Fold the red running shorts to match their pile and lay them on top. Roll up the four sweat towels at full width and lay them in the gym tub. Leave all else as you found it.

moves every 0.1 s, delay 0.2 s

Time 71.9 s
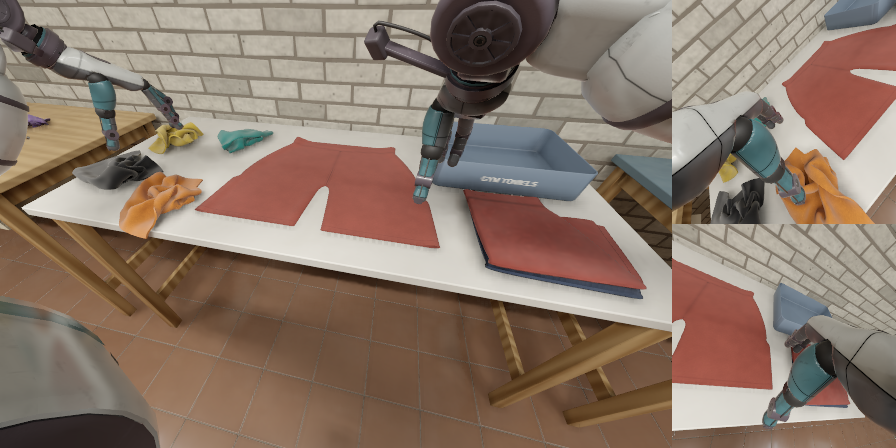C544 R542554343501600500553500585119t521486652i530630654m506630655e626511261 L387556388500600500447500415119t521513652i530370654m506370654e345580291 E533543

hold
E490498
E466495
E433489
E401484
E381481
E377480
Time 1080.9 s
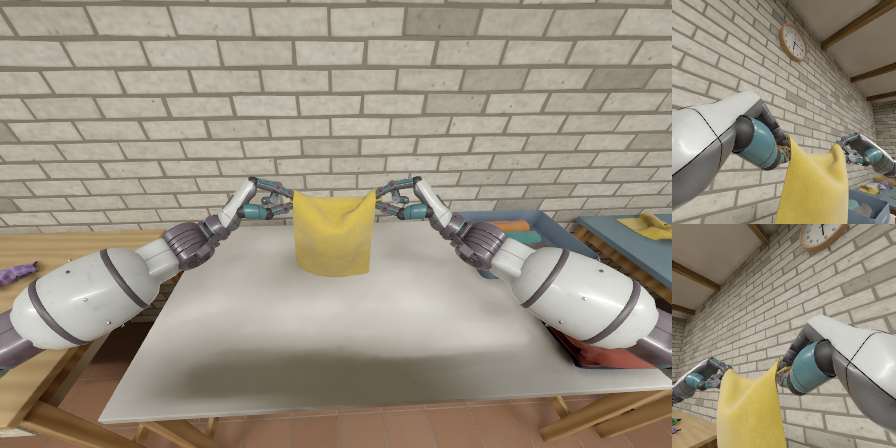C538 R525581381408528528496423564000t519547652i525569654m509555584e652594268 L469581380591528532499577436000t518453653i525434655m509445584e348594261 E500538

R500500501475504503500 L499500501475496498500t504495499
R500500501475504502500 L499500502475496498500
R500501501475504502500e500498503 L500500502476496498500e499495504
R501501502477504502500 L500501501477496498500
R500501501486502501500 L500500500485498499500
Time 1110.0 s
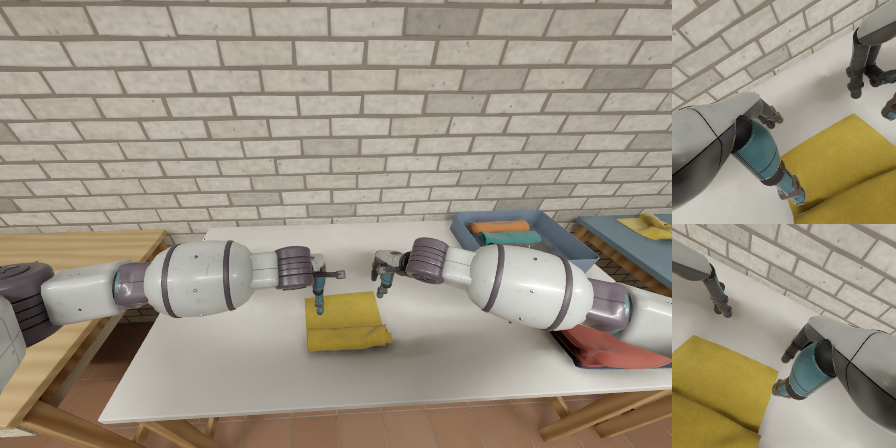C538 R531651371483598496487502599038t521522656i524600658m507559621e644583289 L485652367511599500506499400119t522514652i530370654m505370655e372582302 E500538

Rm500523501
Rm500507499
hold
Rt500501500i500502499 Lt500499500i500501500m500501500
R499501501t500501500 L499500501
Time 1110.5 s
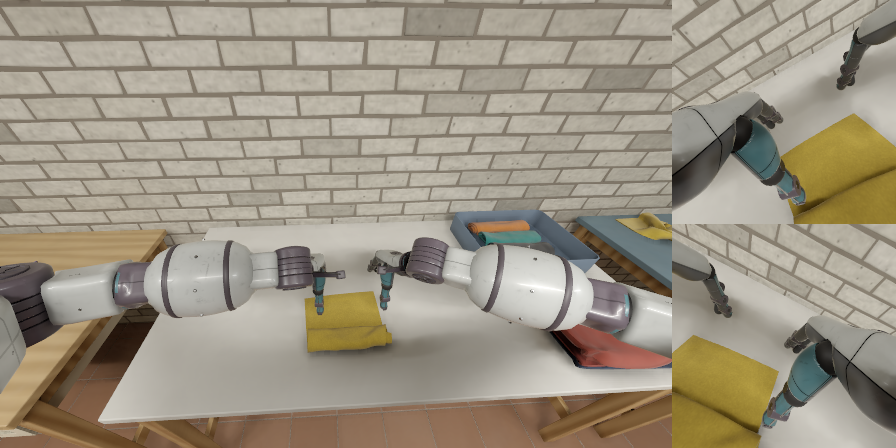C538 R531651371483598496487502599119t522487652i530627654m506629655e644583289 L485652367511599500506499400119t522514652i530370654m505370655e372582302 E500538

R498501502500499499500t500502501i500501500m500497500 L498500501500500501500t500497501i500502501m500503500
R497501502i500502499 L497501502t500498501
R497501503500499499500t499504501i500500499 L497501502500501501500t500496501i500505501
R497502504501498498500t500504501i500499500 L497502502500501501500t500496501i500502501
R496501505501498498500t500511502i500496501m500497500 L497501503500501501500t500490502i500505501m500502500
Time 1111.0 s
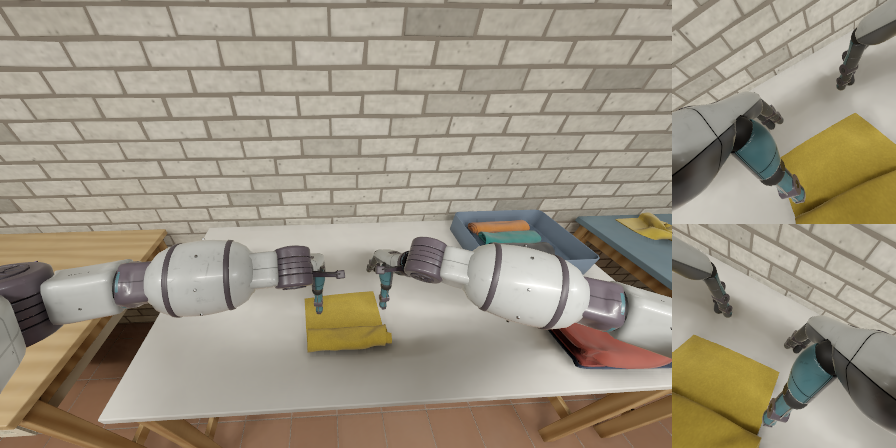C538 R531651372484599496486502599119t522488652i530626655m506628654e643584290 L484652368510599500506499400119t521512652i530372654m505372654e372582302 E500538

R495502505500498498500t500503500i500497500 L496502503500501501500t500498500i500502500
R495502505500498498500t500504500i500495500m500495500 L496502503500501502500t500496500i500504500m500505500
R495502505501498498500t500501499m500494500 L496502503t500498499i500502499m500505500
R496502505501498497500t500503500i500496500 L497502503500501501500t500497500i500503500m500507500
R496503504501498497500t500504500i500495500m500494500 L496502503500501502500t500496500i500504500
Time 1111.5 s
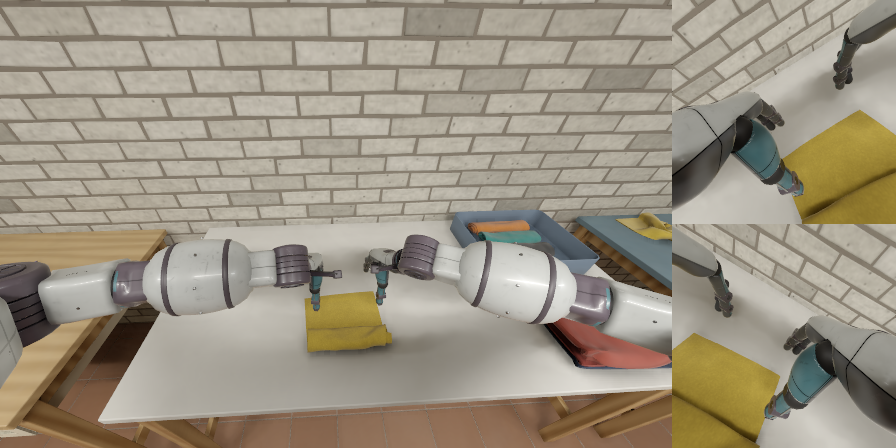C538 R528653374488599496483502598106t522496654i530621655m506624654e641584293 L482653369508600499504499400107t522505654i530378655m505375654e372581302 E500538

R495503504501498498500t499505500m500495500 L496503502t500496500i500506500m500506500
R495504504500498498500i500496500m500495500e495498508 L497503503500500501500t500496500i500509500m500505500
R496504504500497497500t500505500i500494500m500493500 L497504503500501502500t500495500i500504500m500507500
R496504504501497497500i500495500 L497504502t500493500i500504500
R496504504501497497500t500506500i500494500m500494500 L497504502500501502500i500505500m500506500e501497502
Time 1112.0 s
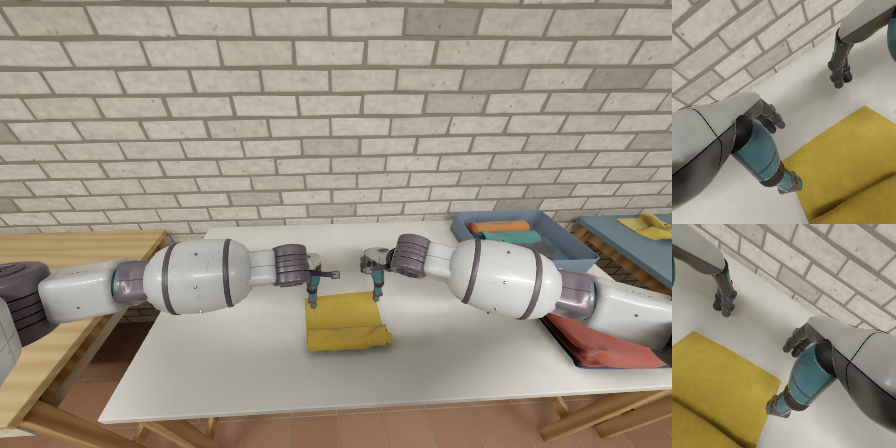C538 R526654376492600497479502598092t521502653i529615655m506615654e637585297 L480654370505600499503499400092t522498654i530387655m506385654e371581302 E500538

R496505503501497497500t500508500i500493500m500493500 L498505501500501502500t500493500i500509500m500508500e502497503
R497505502501497497500t500510500i500491500m500493500 L499505502500501502500t500492500i500510500m500510500
R498507501500497497500t500510500i500490500m500492500 L499507501500501502500t500490500i500511500m500511500
R499506501500498497500t500510500i500489500m500491500 L499506501500501502500t500490500i500510500m500511500
R500507500t500508500i500495500m500494500 L499506500t500491500i500505500m500505500
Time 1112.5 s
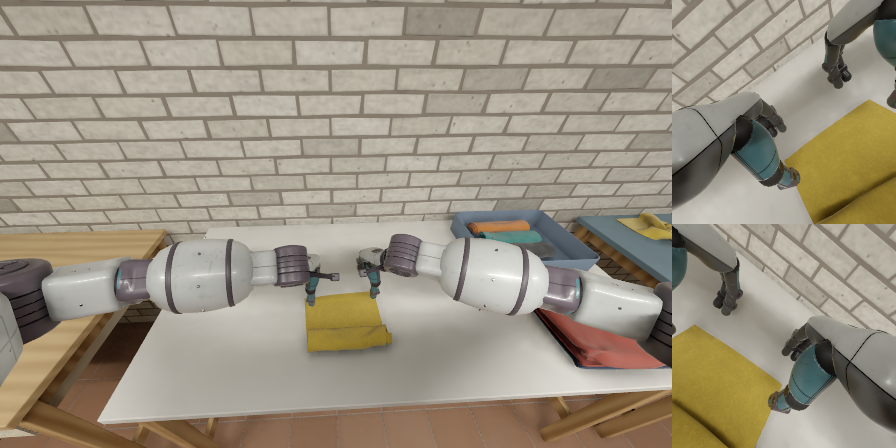C538 R524657378499600498473502596069t521513654i529602655m506604654e634585300 L479657371501600499501498400069t522487654i529399655m506398654e372581303 E500538

R500507500t500507500i500495500m500495500 L500506500t500492500i500505500m500505500
R500507500t500502500i501496500m500495500 L501507499t500498500m500504500
R499506500t500503500i501495500m500495500 L500507500t500497500i500505500m500505500
R500507500t500504500i500496500m500495500 L500507500m500501500
R500507500i500496500m500495500 L500506500t500490498i500507498m500503499
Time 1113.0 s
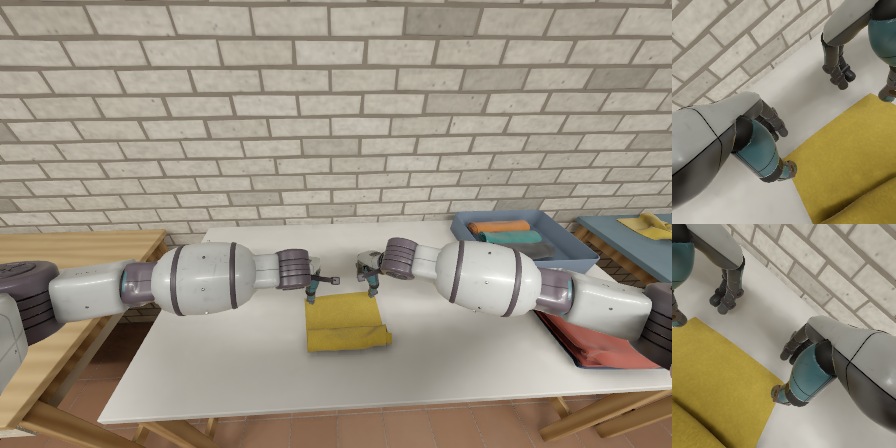C538 R524660378501600498472502596050t522523654i530593655m506595654e633586300 L478660371499600498501498400048t522476654i529408655m506407654e373582303 E500538

R500506500t500501500i500499500m500499500 L500507500t500499500i500503500m500502500
R500506500t500510498i500493499m500497499 L500507500t500497500i500502500m500505500
R500506500t500501500i500499500m499500500 L500506500t500498500i500501500m500501500
R500505500t500503500i500498500m500496500 L500504500t500501500i501500500
R500503500t500504499i500497499m500499500 L500503500t500498500i501501500m500502500
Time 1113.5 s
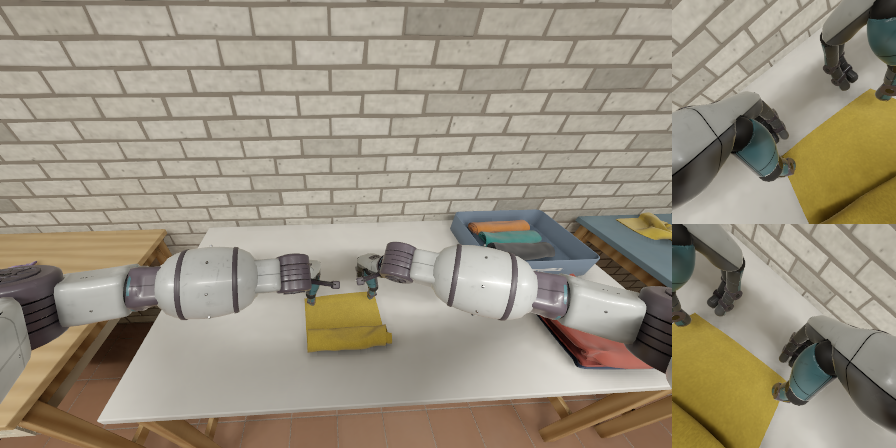C538 R524664378501600498472502596040t522528653i530587655m506589654e632588300 L478664371499600498500498400039t522472653i529414655m506412654e374584303 E500538

R500502499t500499500i500499500m500500501 L500502500t500493499i500505500m500503500
Rt500499500i500501500m500501500 Lt499500500i500500501m500500501
Rt500505500i500497500m500498500 Lt499500500i499500500m500500501
Rt500499500i500501500m500499500 Li500498500
Rt500502500i500499500m500499500 Lm500501500
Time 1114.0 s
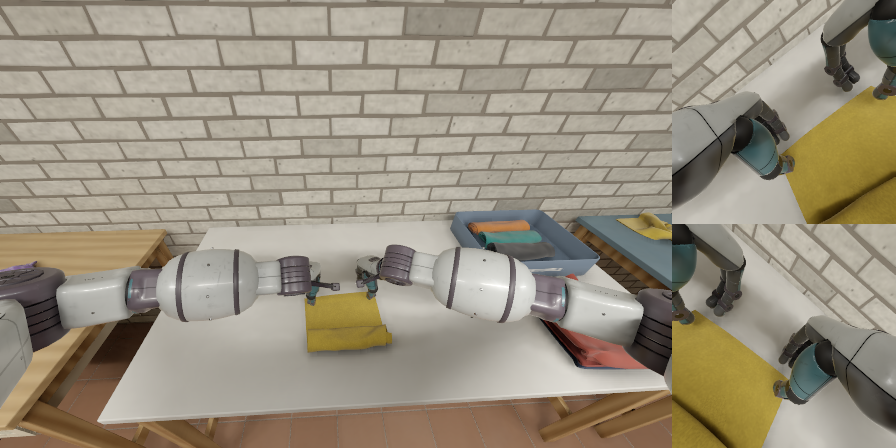C538 R524665378501600498472502596035t521531653i530585654m506587655e632589299 L478665371499600498501498400030t522467653i530417655m506414654e374585302 E500538

Rt500497500i500502500m500499500
hold
hold
L500499499
hold
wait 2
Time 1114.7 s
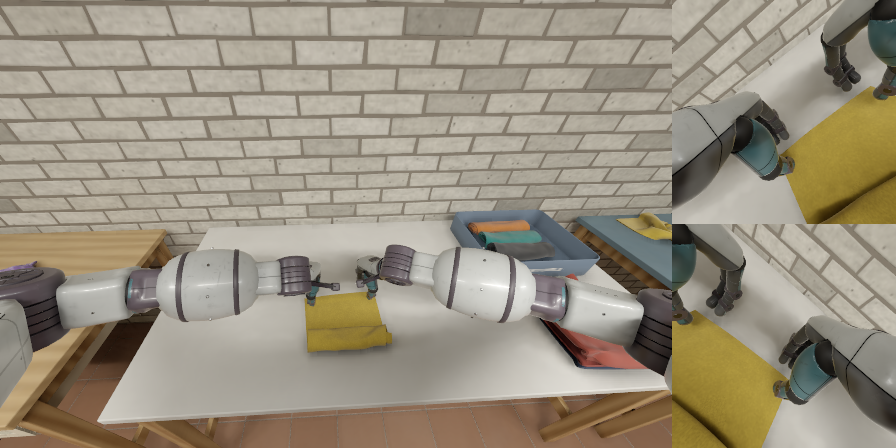C538 R524665378501600498472502596033t521531653i530585654m506585654e632589299 L478665371499600498500498400034t521469653i530415655m506414655e374585302 E500538

R500501501 L500501501
R500503501 L500503501
R500505500 L501505501
R500505500 L501505501e501500501
R500504501 L500505501e501499501
R500504501 L500505501
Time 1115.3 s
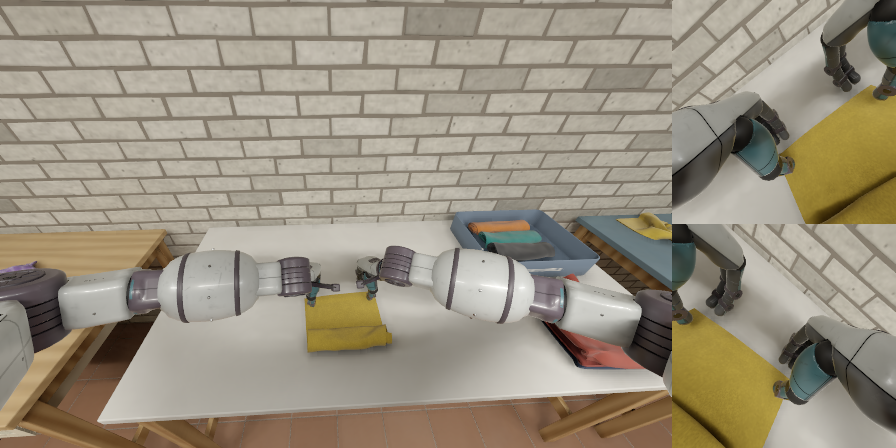C538 R524667378501600498472502596034t521531653i530585654m506585654e632589299 L478666372499600498500498400034t521469653i530415655m506414655e374585302 E500538

R500506500 L500506501
R500506500 L500505501
R500505501501500500500 L500505501
R500505501 L500505501500500499500
R500504500 L500504500
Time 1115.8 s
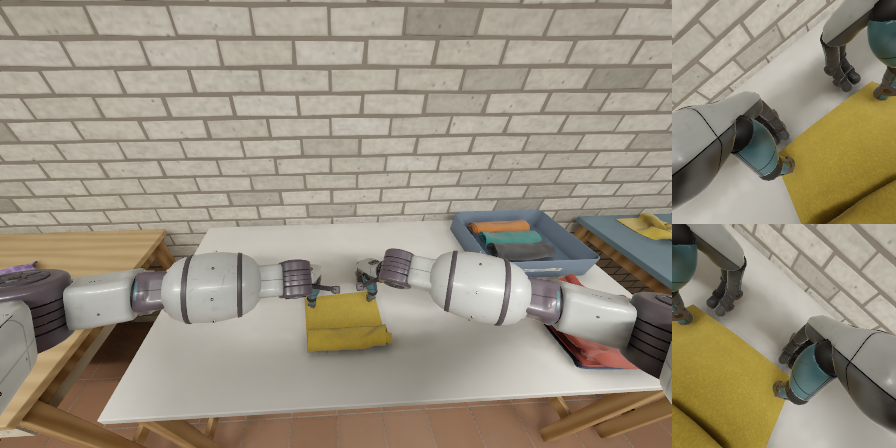C538 R524669379501600498472502596034t521531653i530585654m506585654e631591299 L479669372499600498500498400034t521469653i530415655m506414655e375586303 E500538

R500502500 L500502500
R500500500 L500500500
Rt500499501 Lt501501500
Rt500499501
Lt501501501
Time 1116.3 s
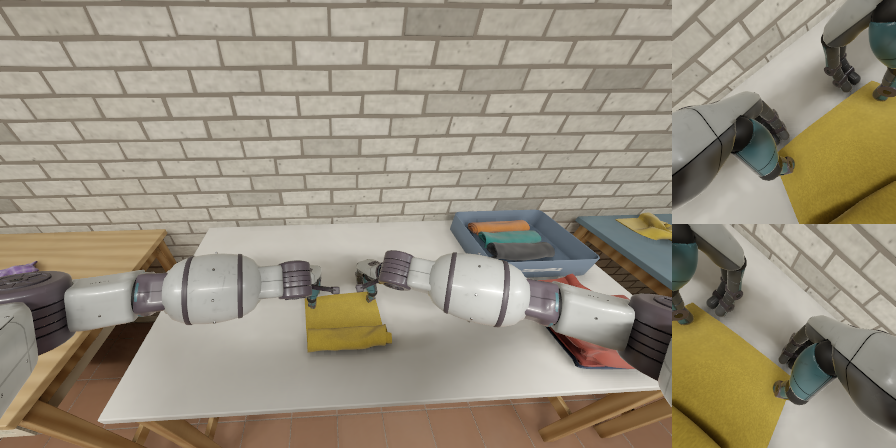C538 R524670379501600499472502596033t521531653i530585654m506585654e631591299 L479670373500600498500498400034t521469653i530415655m506414655e375587303 E500538

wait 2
R500501500 L500501500
R500502500 L500502500
R500503500
L500503500
Rt500503500i500499500m500498500 Lt500497500i500502500m500503500
Rt500501500i500501500m500501500 L500503500t500495499m500502499
Rt501510498i500496499m500498499 Lt500499500i500501500
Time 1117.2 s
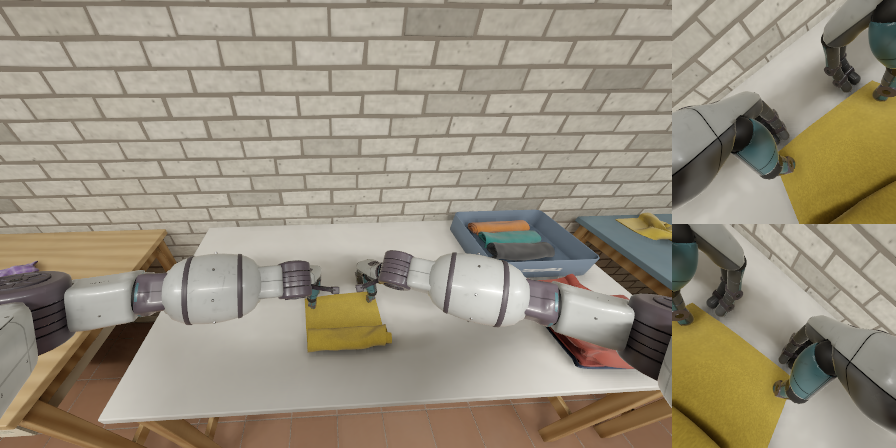C538 R524670379501600499472502596033t521531653i530585654m506585654e631592299 L479670373500600498500498400034t521469654i530415655m506414655e375587303 E500538

Rt500502500i500500501m500498500 Lt500498500i500501500m500501500
Ri500501501m500500501 Lt501491498i500505499m500503499
Rt501509498i500495499m500497500 Lt500499500i500501500m500500501
R500503501t500499500i500498500m500499500 Lt500497500i500502500m500502500
Rt500501500i500496500m500495500 L500503501m500500501
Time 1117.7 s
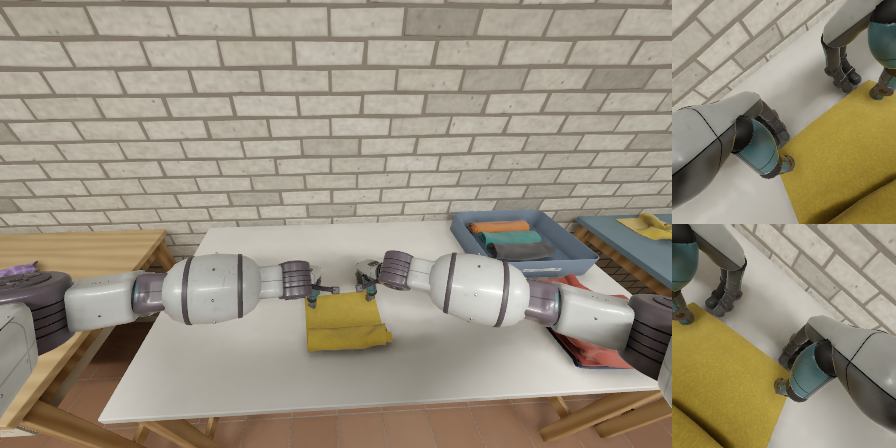C538 R524670379501600499472502596028t521536653i530584655m506584655e631592299 L479670372500600498500498400025t521464653i530419654m506418654e375587303 E500538

Rt500498501i500498501 Lt501486496i500509497m500505498
R500503500t501507499i500495499m500497499 Lt503474492i500517495m500509497
Rt502519494i500487496m500494497 Lt503474491i500516495m500509497
Rt503524492i500485495m500493497 Lt502486495i500509497
Rt502514496i500492498m500495499 L500502501t501492498i499506499m500502500
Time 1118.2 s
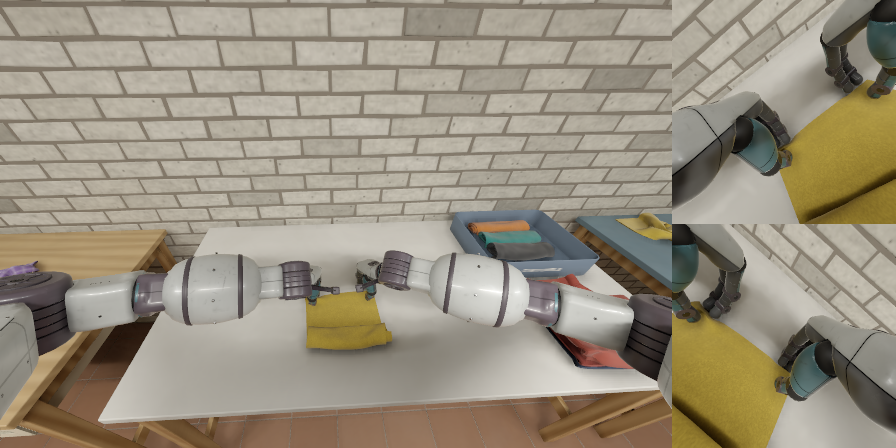C538 R524670379501600499472501596019t521539652i530579655m506579654e631592299 L479671372500600498500498400006t522452650i530428652m506423653e375587303 E500538

R500501501t500505499i499497499m500499500 Lt500497500i499503500m500499501
R500502501t500501500i499499500m500501501 L500503500t500501501i500502501
R500503501t500498501i499500500m500501501 Lt500502501i500501500m500499501
Rt500496502i500501501m500501501 Lt500504501m500499501
Rt500494502i500502501m500501501 Lt500505501i500499500m500499501
Rt500497501i500500501 Lt500505502i500499501
Rt500503500i500497500m500498500 L499504500t500505502
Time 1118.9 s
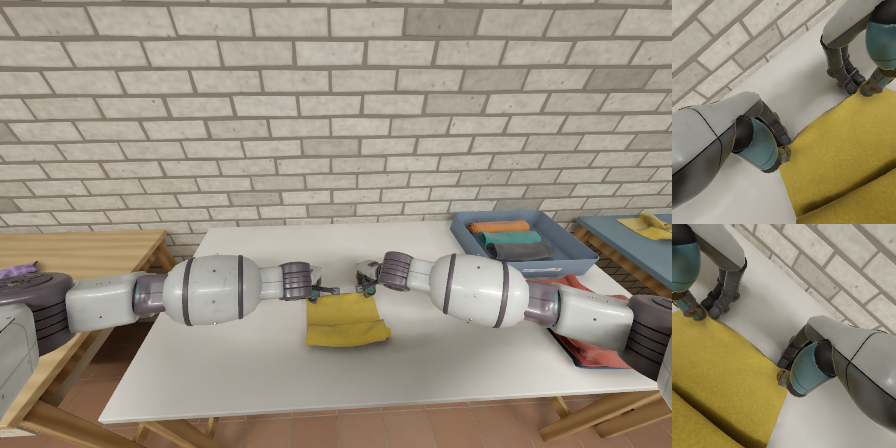C538 R524671379501600499472501596004t522550650i529573653m506574653e631592299 L479671373500600499500499400003t522450650i530428653m506426653e375587303 E500538

Rt501508498i500494498m500496499 Lt500506503i500498502m500501501
Rt502518493i500487495m500492497 Lt500506502i500498501m500499501
Rt503522491i500484494m500492497 L499504500t501493498i500506498m500504499
Lt502481493i500514495m500508497
Rt503523491i499483494m501494498 Lt503474489i500518492m501510495
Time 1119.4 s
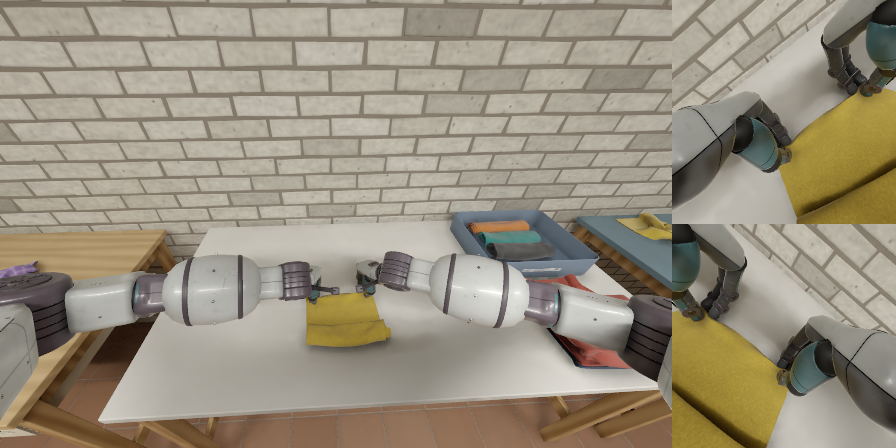C538 R524671379501600499472501596000t522551650i530572653m506570652e631592299 L479671373501600499500499400005t522452652i530428654m506426654e375587303 E500538

R500502500t503523490i499482493 L500503501m501507497
Rt503524490i499481493m501494498 Lt503475489i499518492m500506497
R500503501t503524489m500493497 Li498518493
hold
Rt503525489i500480492m500493497
Lt504475489i499519492m501507497
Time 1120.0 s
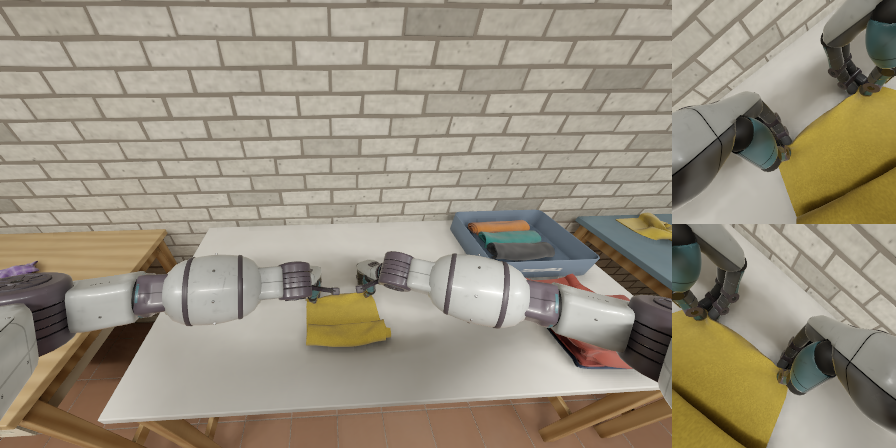C538 R524671379501600499472501596000t522551651i529572654m506568653e631592299 L479671373500600499500499400000t521449651i529430654m505431652e375587303 E500538

hold
hold
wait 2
R500501501 L499501501
R500498501 L499499501
R501493501 L499495500
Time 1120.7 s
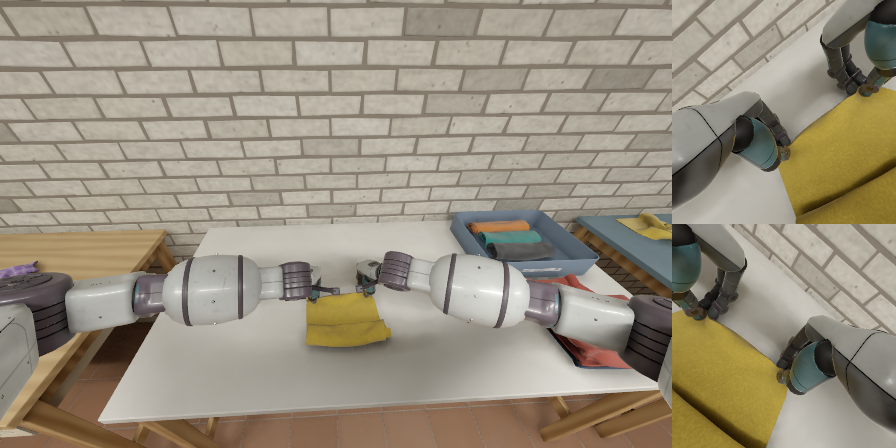C538 R524671379501600499472501596000t523552651i530572654m506568653e631592299 L479671372501600499500499400000t521449651i528430654m506432652e375587303 E500538

R501489500500500501500m501493497 L499492500501499501500i501520492
R500485500 L500488499
R500483499501500500500 L501486497501500500500
R501482498502500500500 L500485497502501500500t504474489
R501484495502501501500 L500486495502501500500
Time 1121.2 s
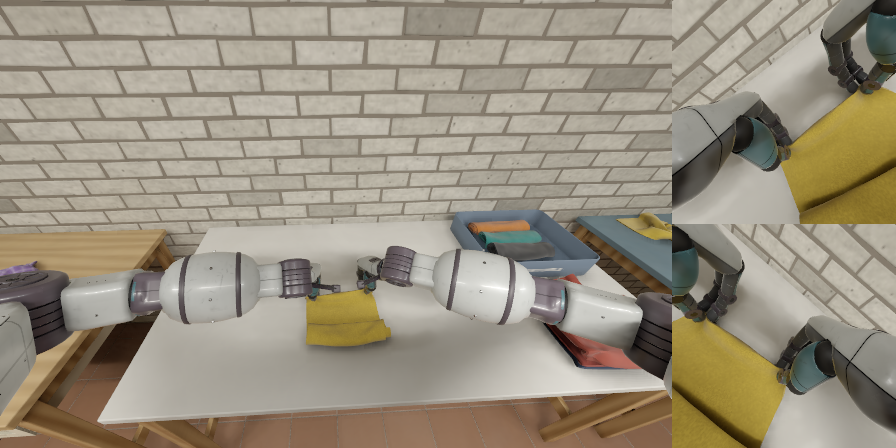C538 R524665379500600499472501596000t523552651i530572654m506568653e632590299 L479666372500600500501500400000t522449651i530430654m506432652e374586302 E500538

R500485492502501501500e507494496 L501487493503501500500e496494499
R501486490503501501500e508494495 L501487491503501500500m500507497e496494499
R501486488503501501500 L501488490503501500500e495496498
R501487486502501501500 L501490489503501500500i498520491
R501487486503500501500 L501490488503501500500
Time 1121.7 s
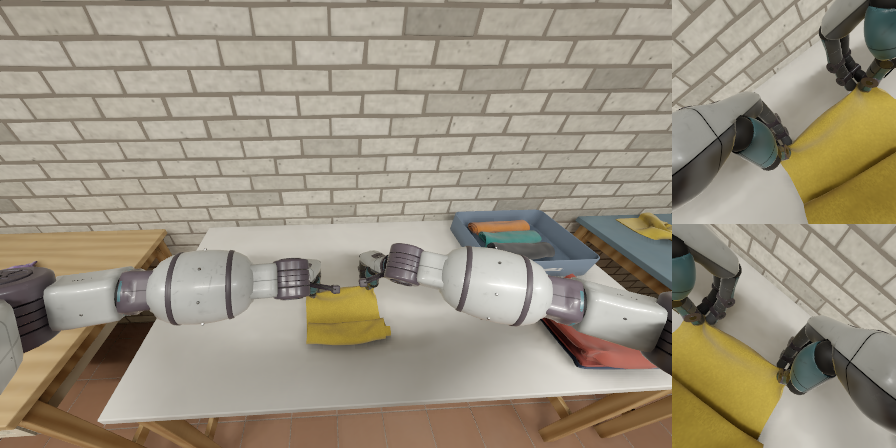C538 R525655374498600505474495596000t523552651i530572654m506568653e637587296 L479658368500600505499505400000t522448651i531430654m506432653e371583301 E500538

R502488487504501500500 L501490487504501500500m501507497
R502490485504501500500 L501491487504501500500
R501491484504501501500t503525489 L501492486504501500500
R502492484504501501500 L501493486504502500500
R502493483504502501500i499479492 L501494485505502500500e495500495
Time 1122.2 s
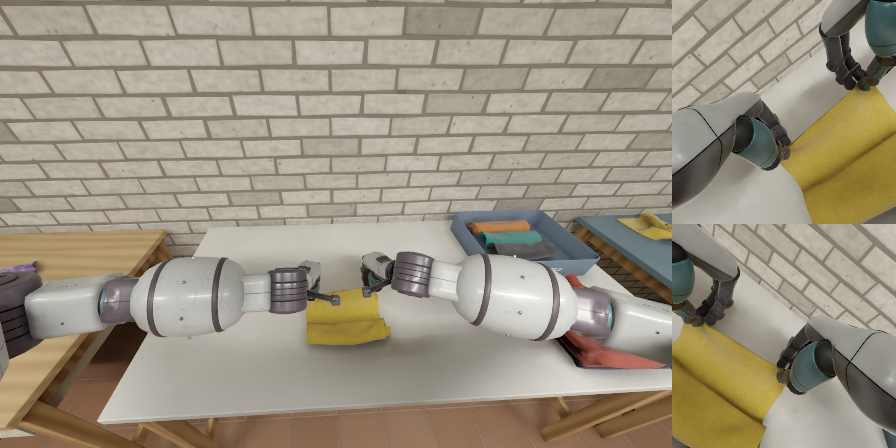C538 R526649367497599512475487596000t523552651i530572654m506568653e641587291 L480652362500599513497513401000t520448651i528430654m506432652e368583298 E500538

R501494482505502501500 L501496484505501500500e496500495
R502496481505501501500 L501497484505501500500
R502497481505501501500t503526488m500492496 L501498484505502500500
R501499482504501501500e506503490 L501499484504502500500
R501499490e503500496 L501499491
